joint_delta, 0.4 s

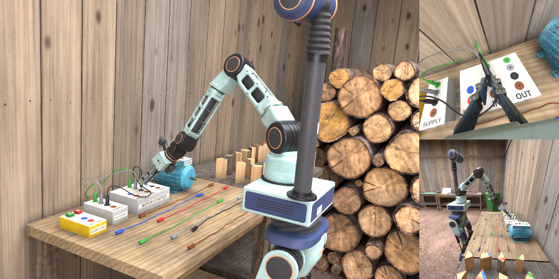R joints 30 50 28 115 18 -27 -36, 658 -51 114, 71 -1 -71, -5 -100 -3, 13. Torso joints 427. Base. Camera -438 1335 646, 49 -85 -19, -86 -51 6

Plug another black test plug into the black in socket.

R512550510482481477490493 B500500500
